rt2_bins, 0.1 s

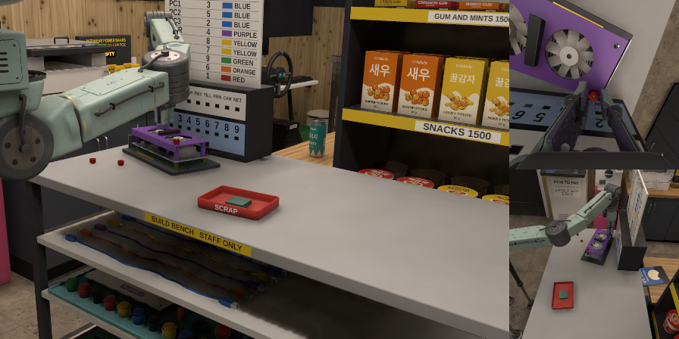R 785 341 93, 5 1 -100, -27 96 0, 17. Base. Camera -123 -876 400, 69 66 -29, 70 -72 4

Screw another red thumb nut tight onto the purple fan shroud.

0 128 128 128 128 128 128 238 128 128 128
